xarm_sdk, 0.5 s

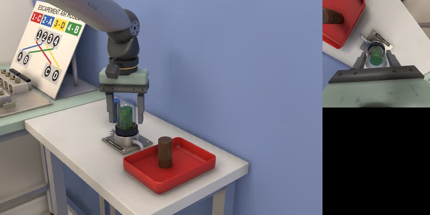R 602 114 69, 0 0 -100, -70 71 0, 60. Camera 130 -588 444, 59 71 -38, 77 -64 0
arm.set_servo_cartesian([601.6, 113.9, 69.2, -179.8, 0.0, -135.4])
arm.set_gripper_position(466)

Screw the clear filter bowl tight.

arm.set_servo_cartesian([601.7, 113.7, 69.0, -179.9, 0.0, -75.8])
